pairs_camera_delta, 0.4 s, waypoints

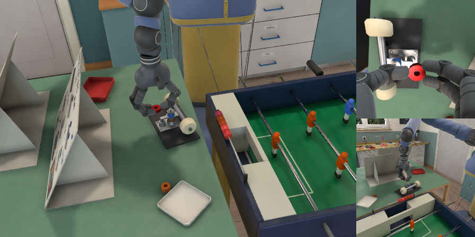R -68 -28 1185, 7 77 63, -94 26 -22, 22, tips 0 -23 158, 15 20 160, -15 23 160. Base. Camera 1576, -6 -77 -64

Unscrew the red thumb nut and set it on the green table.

position x=-24 y=+23 z=+1 rotation rx=+1.6 ry=+21.5 rz=+17.5 grip=-15 thumb thumb_x=+0 thumb_y=+7 thumb_z=-3 index index_x=+0 index_y=-6 index_z=-3 middle middle_x=+0 middle_y=-6 middle_z=-3 | base forward=+0 left=+0 turn_left=+0.0
